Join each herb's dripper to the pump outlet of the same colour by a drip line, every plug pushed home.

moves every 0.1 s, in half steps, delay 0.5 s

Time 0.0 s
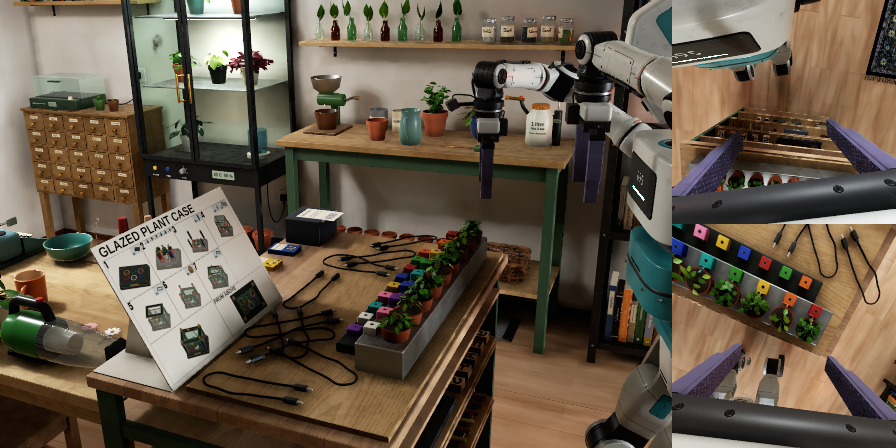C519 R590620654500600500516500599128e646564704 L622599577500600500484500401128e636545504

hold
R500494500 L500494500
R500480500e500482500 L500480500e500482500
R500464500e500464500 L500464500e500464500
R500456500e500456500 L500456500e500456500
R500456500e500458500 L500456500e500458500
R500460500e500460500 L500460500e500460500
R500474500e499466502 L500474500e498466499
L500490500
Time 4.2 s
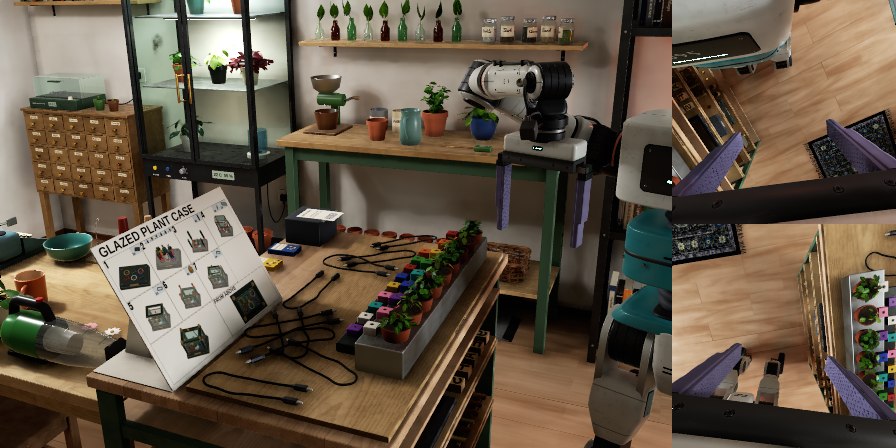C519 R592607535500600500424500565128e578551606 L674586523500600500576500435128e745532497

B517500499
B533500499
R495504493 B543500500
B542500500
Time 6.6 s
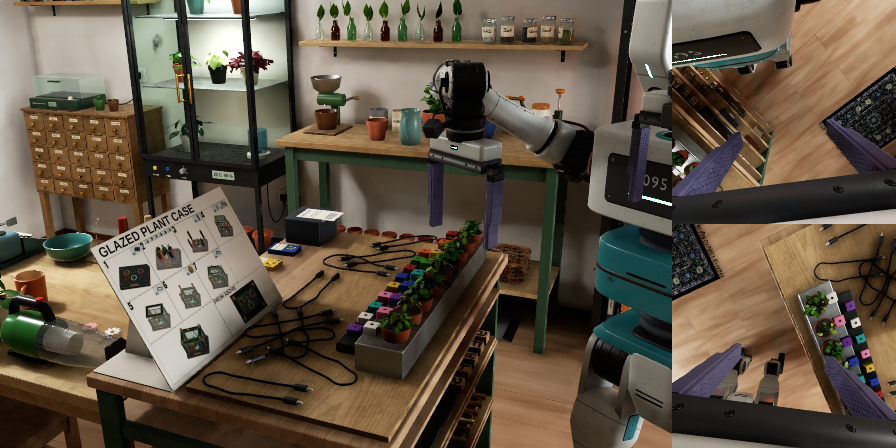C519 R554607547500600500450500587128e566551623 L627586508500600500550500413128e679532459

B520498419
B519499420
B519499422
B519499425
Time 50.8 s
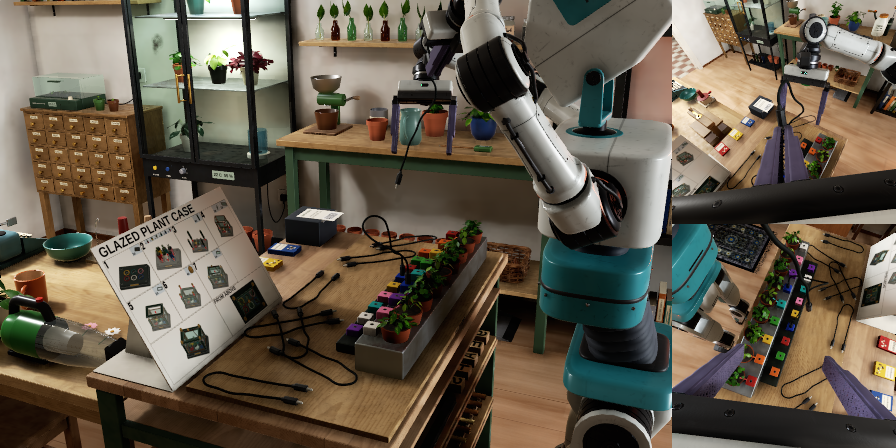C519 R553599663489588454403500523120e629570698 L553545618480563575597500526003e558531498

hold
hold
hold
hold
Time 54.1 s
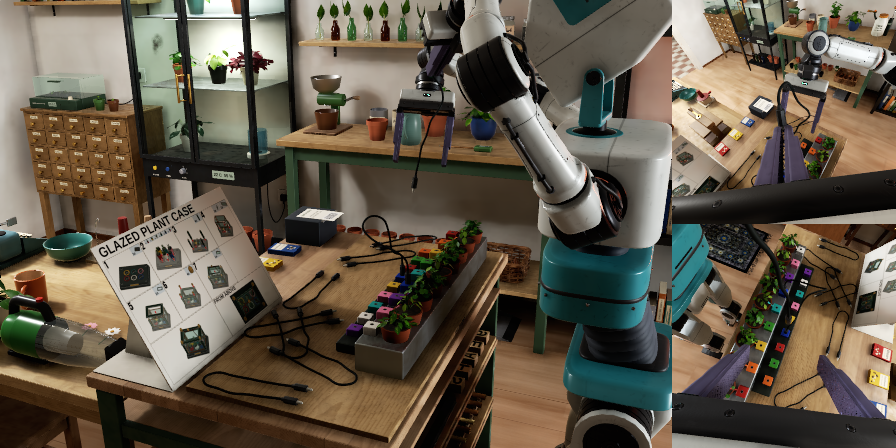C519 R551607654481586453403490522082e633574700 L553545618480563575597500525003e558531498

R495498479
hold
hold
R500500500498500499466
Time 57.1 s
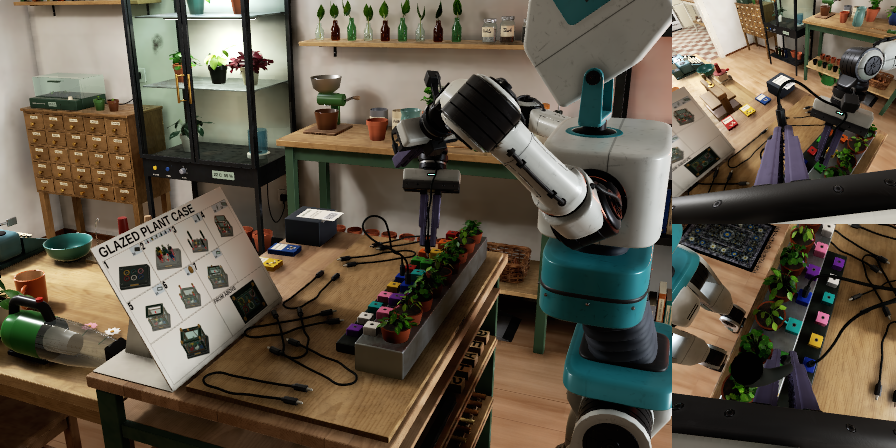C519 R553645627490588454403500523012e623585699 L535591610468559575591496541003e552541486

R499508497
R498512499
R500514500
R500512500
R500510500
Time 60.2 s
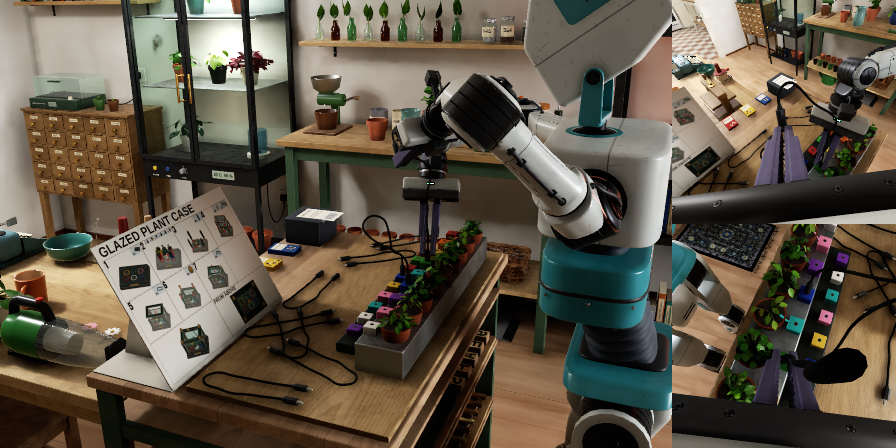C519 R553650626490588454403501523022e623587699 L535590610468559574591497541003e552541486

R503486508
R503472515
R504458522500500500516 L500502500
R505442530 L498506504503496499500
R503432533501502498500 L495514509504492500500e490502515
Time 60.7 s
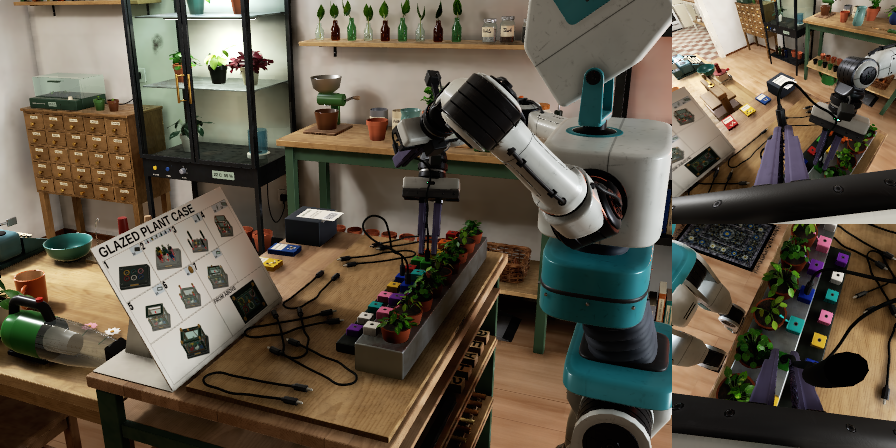C519 R553650626490588454403501523017e623586699 L535590610468559574591497541003e552541486

R498426533500508491500 L491526518505486498500e478506529
R488422532498512483500e484460487 L486536527510480498500
R474426524500518475500 L484550535513474500500
R458434516500524470500 L483560541516470499500
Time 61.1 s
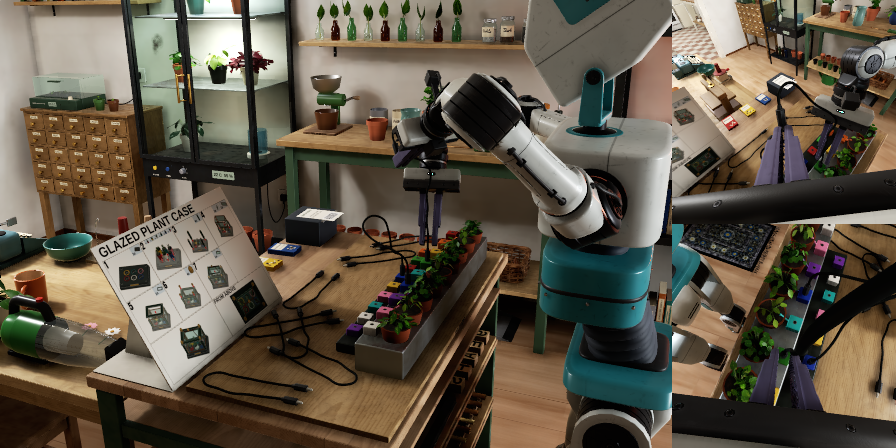C519 R554642630490588454403501523017e626584700 L535591611468558575591496542003e552541486

R442442508501526469500 L480560546520468497500
R431448502502524467500 L483558545522468498500e455536612
R430456495503522472500 L485550537521474500500e468536599
R439466488503518481500 L489538530516480499500
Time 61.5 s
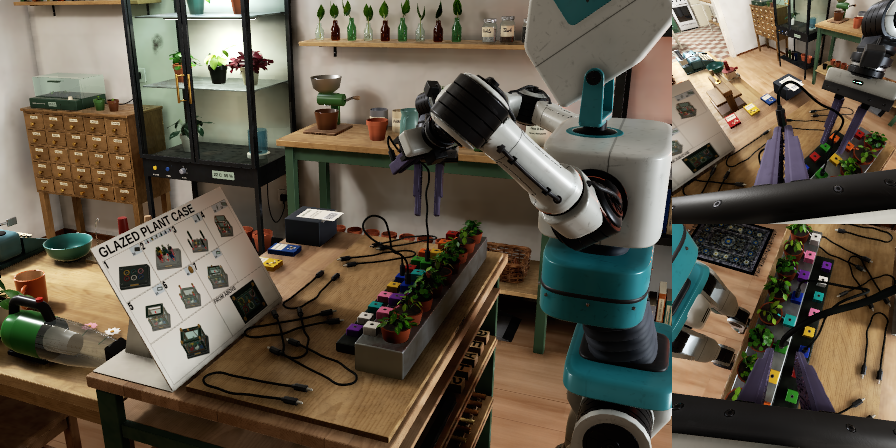C519 R552625637494589454405509530033e623575697 L533598615459555573585493553003e546542497

R454480485502512488500 L492526519510486498500
R468490483501506494500 L496516512507492499500
R481498485 L499508506
R488502489
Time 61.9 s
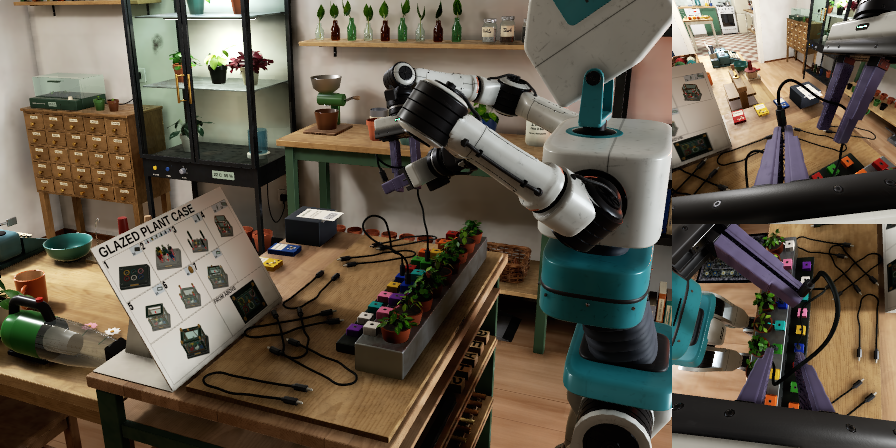C519 R539612639508589454417531546033e604568682 L529611625443545569570483569003e537549520

hold
R498500499
R500500500500502500500
hold
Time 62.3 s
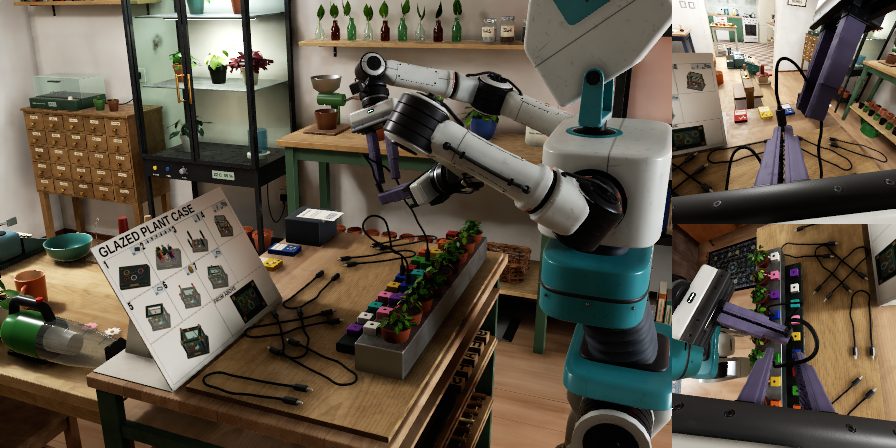C519 R530608635512588454424538553033e594567671 L528616629437540567563477574003e535554528

hold
R494500494
R489502487
R485504476
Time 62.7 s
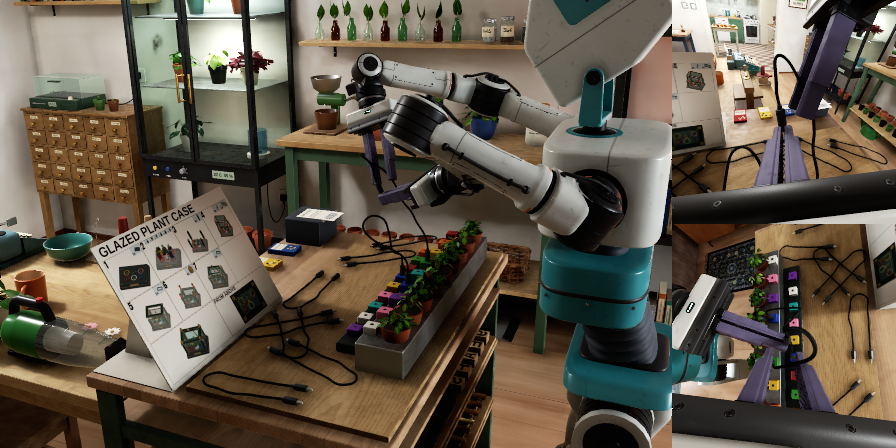C519 R529608634512588455424538553033e594567671 L528616629437540567563477574003e535554528

R482504470
R484504475499502502500
R490502485
R497500494 L500500500
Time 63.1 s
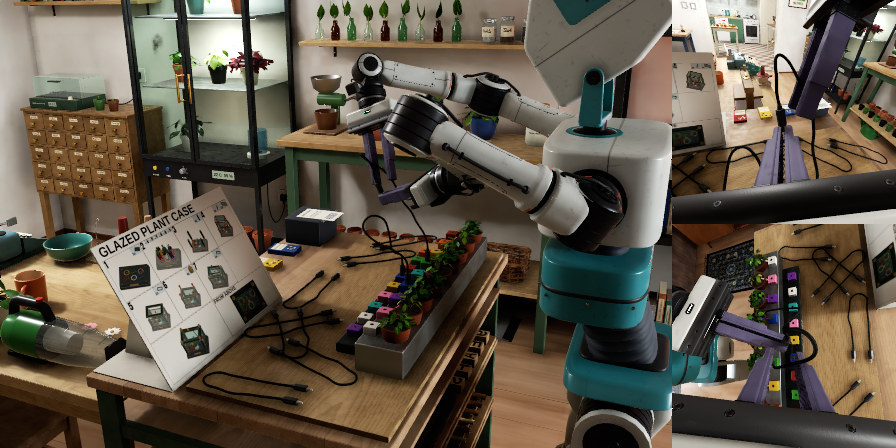C519 R529608633512588454424538553033e593567669 L528616629437540566564477574003e535554528

hold
hold
R500500500500500500467
hold
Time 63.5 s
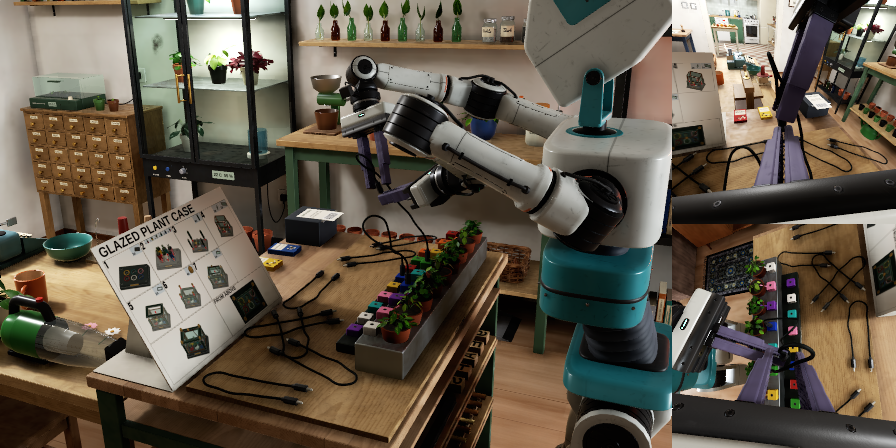C519 R525609628511588454424538554033e590568665 L528616629437540566564477574003e535554528

hold
hold
hold
hold
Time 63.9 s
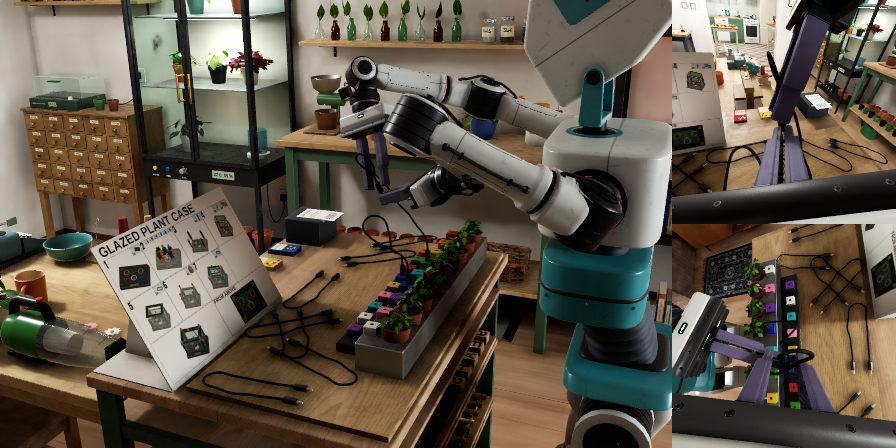C519 R525609627511588454424537554033e590568665 L528616629437540567564477574003e535554528

hold
hold
L500500500500500500521
hold
hold
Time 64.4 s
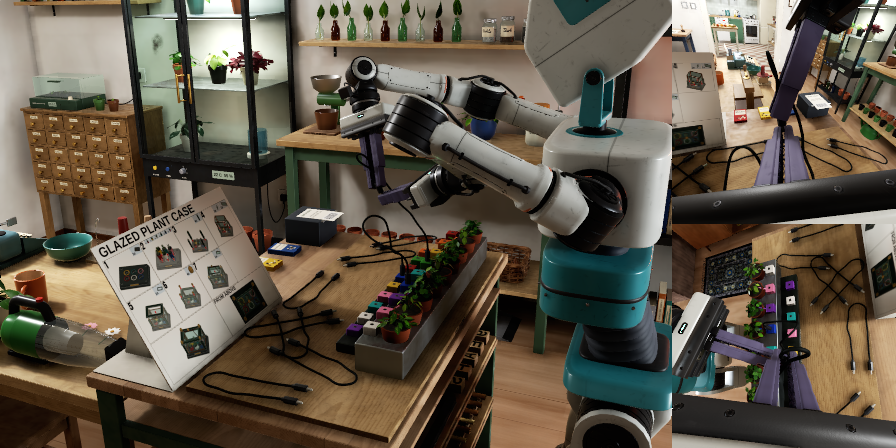C519 R525609627511588454425537554011e590568665 L528616629437540567564477574003e535554528

hold
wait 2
R499498502 L501500498
R497496501 L505498496
R497492501 L510494489
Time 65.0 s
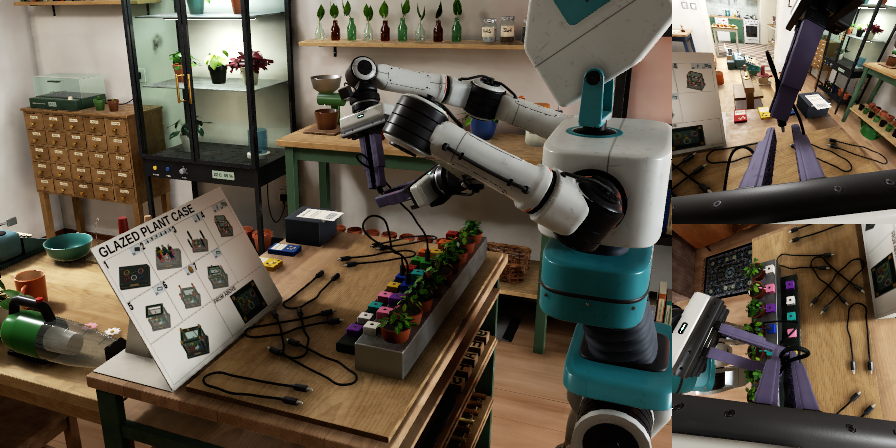C519 R525609627511588454424537554011e590568665 L528616629437540567564477574024e535554528

R496490503 L514490482
R501490516501498503500 L513486475499498497500
R507494533500498504500e517490520 L506484467501496494500e506484467
R518500555500496509500 L492484460506492485497e501494442
R528508576500494513500 L472486454512486473500e496508417
R534516586499492515500 L458488451517482459500e499518402
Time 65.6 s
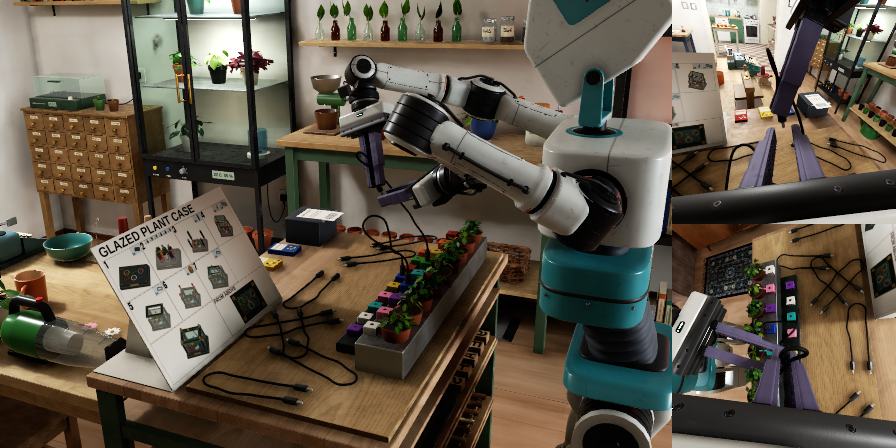C519 R524608628511588454425538554011e589568664 L530615627437540566563477574024e535553526

R537526588500490518500 L450490449520476449500e502524397
R540536582501490519500 L447490447522472446500e509528405
R542544579501490519500 L448492448522470446500e515526415
R540554566501490519500 L448490448519468447500
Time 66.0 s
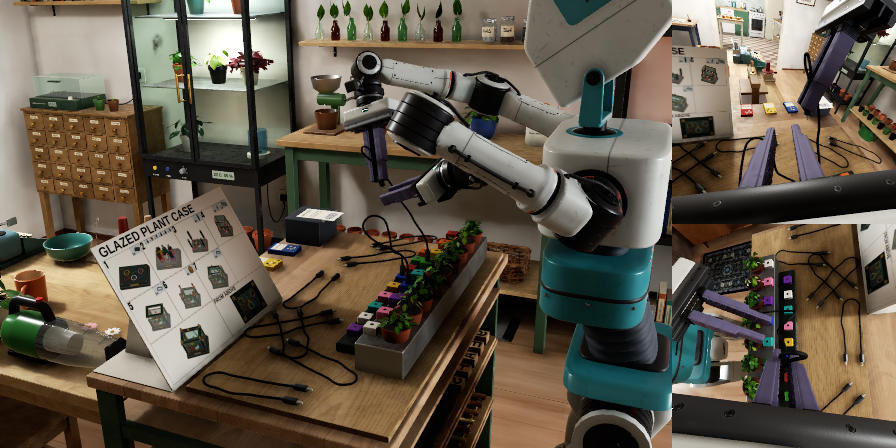C519 R528608639506589454420532551011e597567674 L528611618438545564555466576021e535552514

R536566548501490519500 L448490448517466446500
R528578528502490517500 L450494449516464448500
R522590509502490517500 L449500451514462448500
R520596497503492515500e549540523 L448506452511460449500
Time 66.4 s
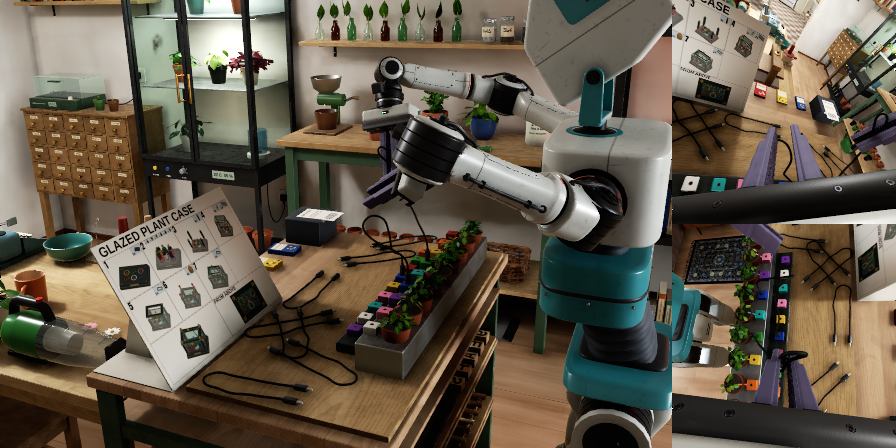C519 R537616658497589455413520545011e613572691 L516609606446558561519438576021e537558492

R520594488503494511500e539532516 L447514454509458453500
R519582481501496507500e528528510 L447522454508456455500
R518564475 L447526454506456454500
R516544474 L446528456505454455500e492502511
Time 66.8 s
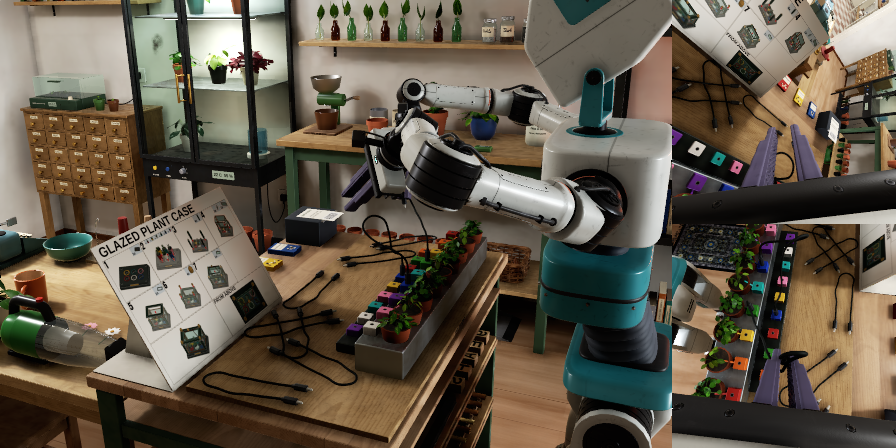C519 R544633665487589455408506538011e627582700 L505608595457571556472431566021e540563482

R515524472 L445528455503452456500e491496518
R513512475 L445528455500450457500
R507506483 L446528456499448459500
R503502490 L445528455498446461500
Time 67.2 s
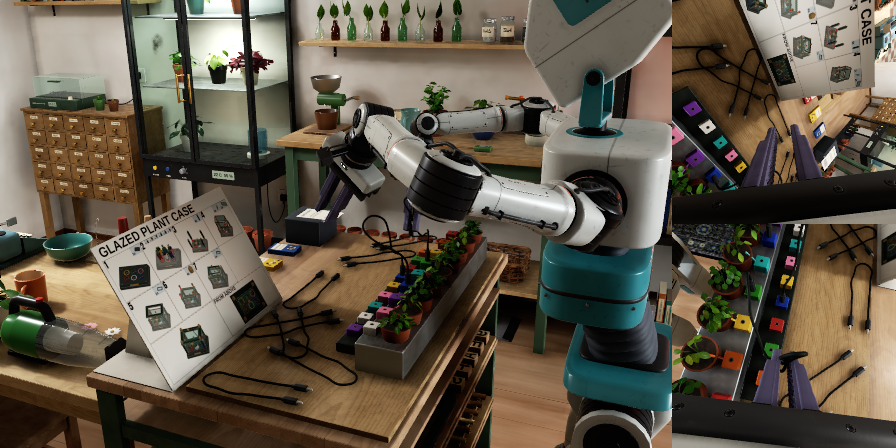C519 R548651661483588456407500535011e633588702 L493612584468581548429446545021e539566481

L445528455495446461500
L449530459493446462500
L455536465492446464500
L465548472490444468500
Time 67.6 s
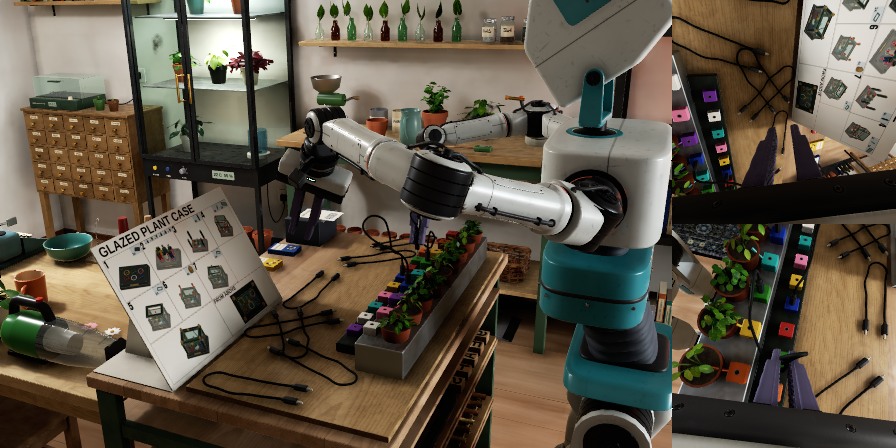C519 R551655656483588456407500536011e635589703 L481618574480590540404474511021e536566486

L476560481487444468500
L486572493487450473500
L490582497487458477500
L491588500491470484500
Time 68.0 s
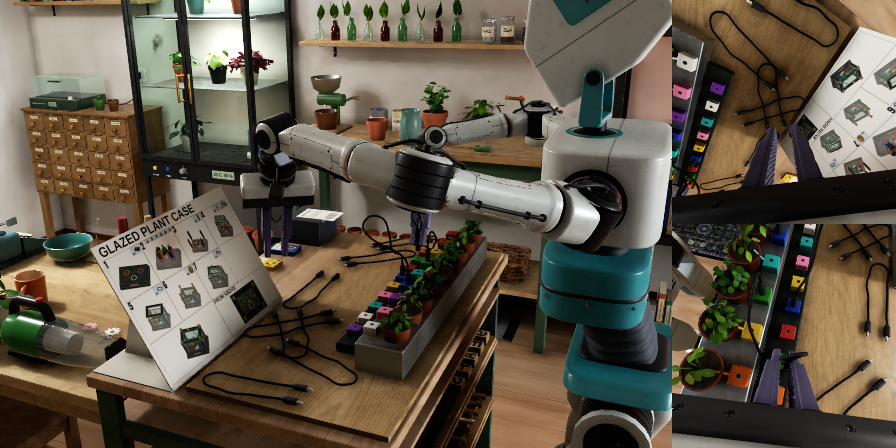C519 R551655655483588456407500536011e635589703 L470625566494595530405503470021e531568497

L492590503495482493500
L493580501499492497500
L494564499500498500500
L496546503
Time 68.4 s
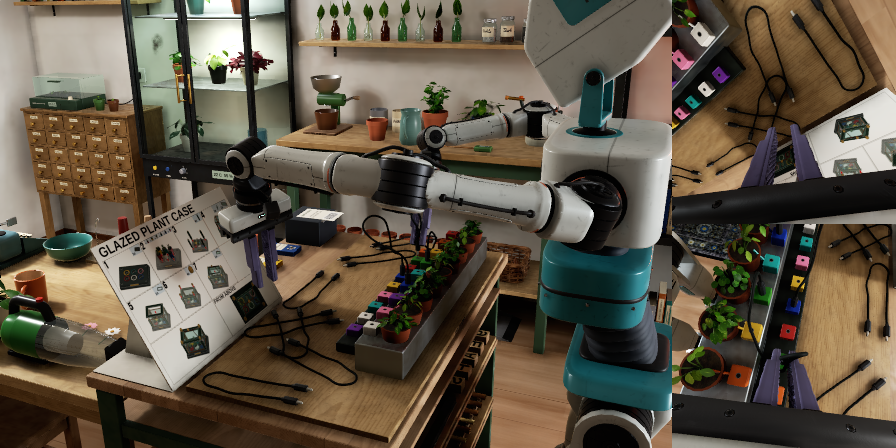C519 R551655655483588456407500536011e635589703 L466641563506598520425518436021e527575511

L499528502
L499512502
hold
L500500500
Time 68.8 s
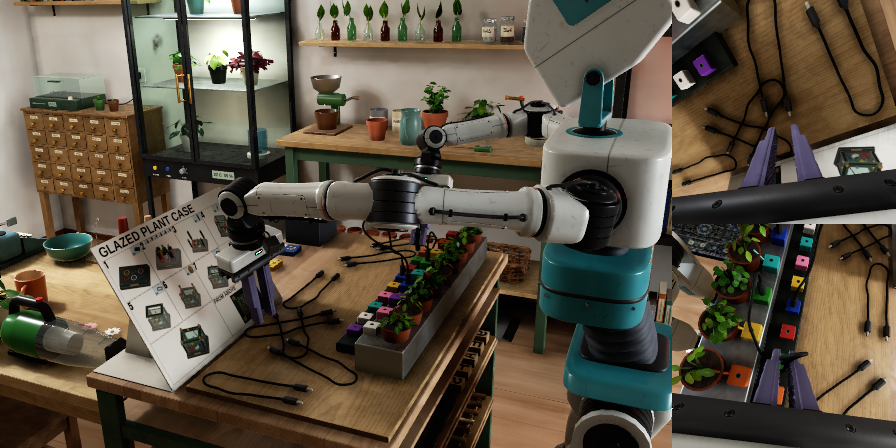C519 R551655655483588456407500536011e635589703 L465659563509598519432520429021e525584516

hold
hold
R501506498 L501506498500498500500
R500512496 L501516498
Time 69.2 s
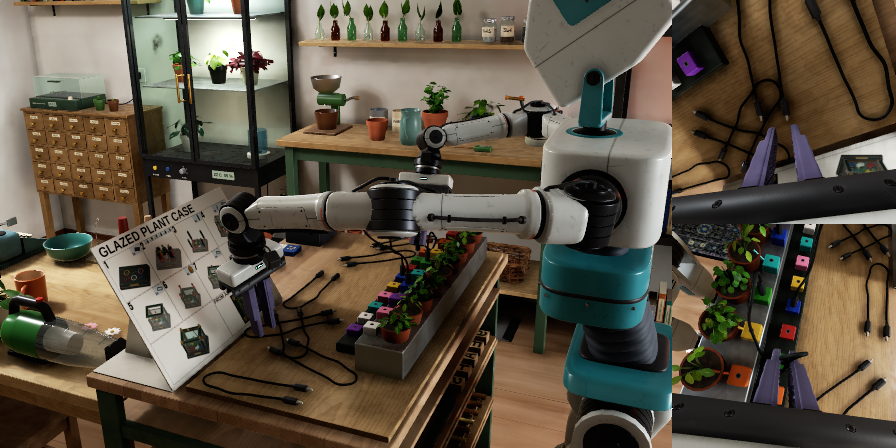C519 R551655655483588456407500536011e635589703 L465663564508598519432519429021e525586516

R499514497 L502526496500496500500
R500514500 L501532498500496500500
R500516500 L501532498
R500520500 L502526501
R500524500 L502518501
R500524500 L500512500
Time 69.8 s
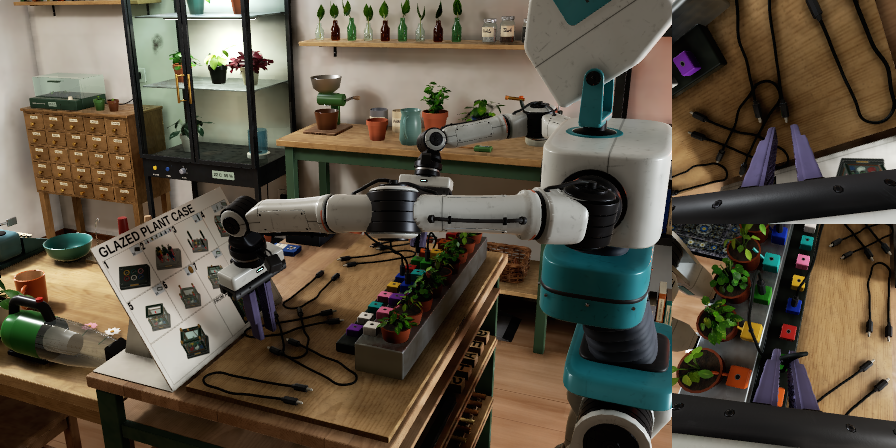C519 R551657654483588456407500536011e634590703 L465666563508598519433519428021e525587515

R500528500 L497508501
R500530500
hold
hold
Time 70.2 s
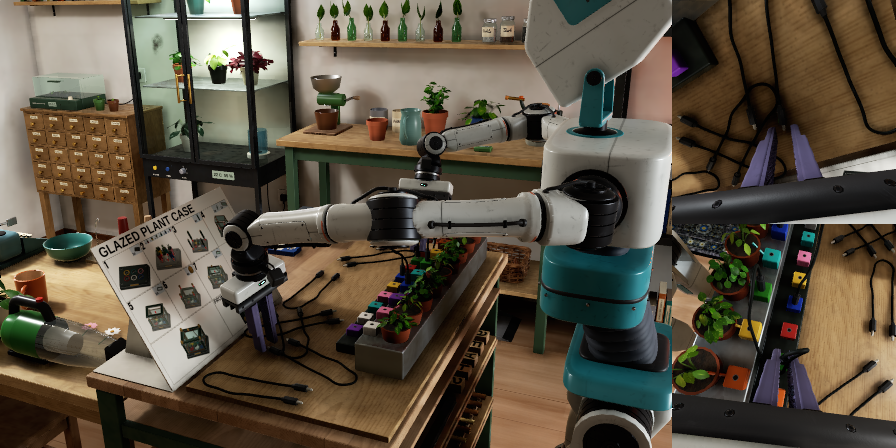C519 R551659654483588455407500535011e634591703 L465671563508598519434519428021e525590516

R500516500
R500508500
hold
R500506500
hold
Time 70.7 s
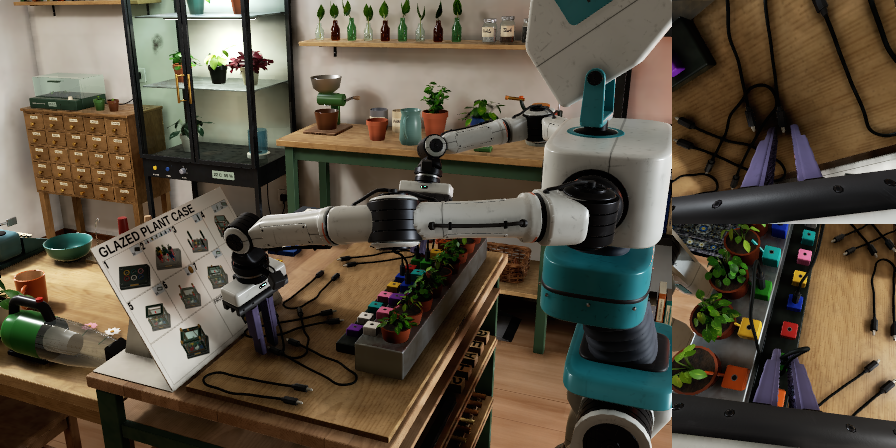C519 R551660654483588455407500535011e634592703 L465672563508598519434519428021e525590516

hold
R500502500
R500500500503500499510 L499502502500498500479
R500498500503500499509
R500498500500500500500
L500502500
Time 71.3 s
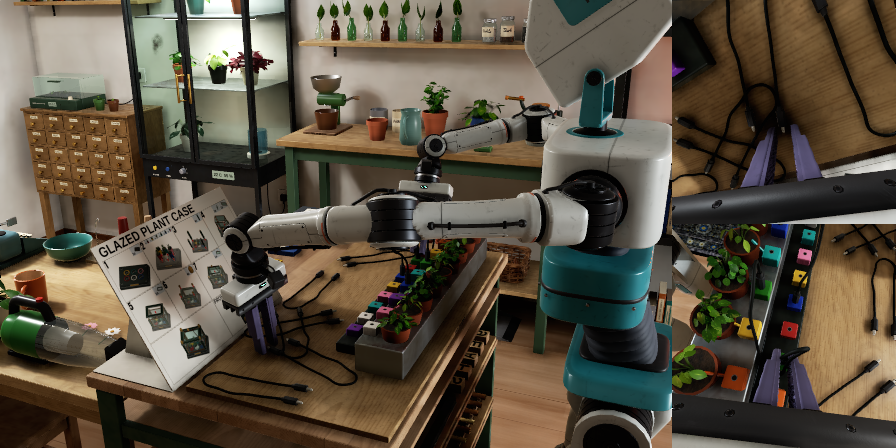C519 R551660654483588455407500536011e634592703 L465672563508598519434519428021e525590516

hold
hold
hold
hold
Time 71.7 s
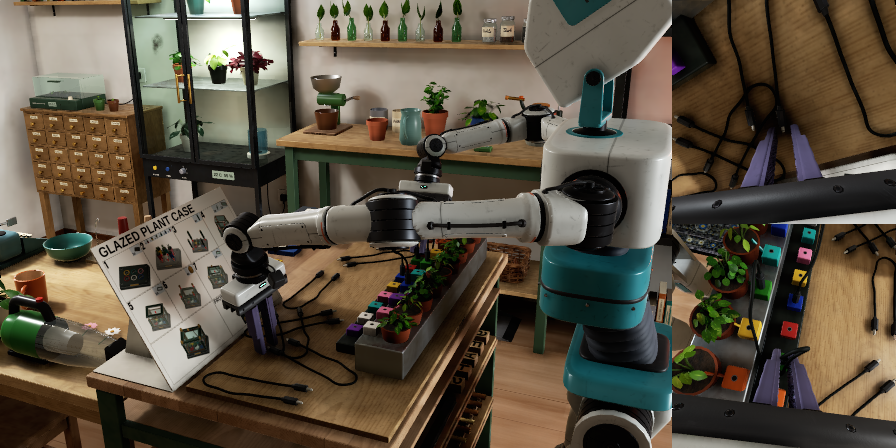C519 R551660654483588456407500536022e634592703 L465672563508598519434519427016e525590516

hold
hold
hold
hold
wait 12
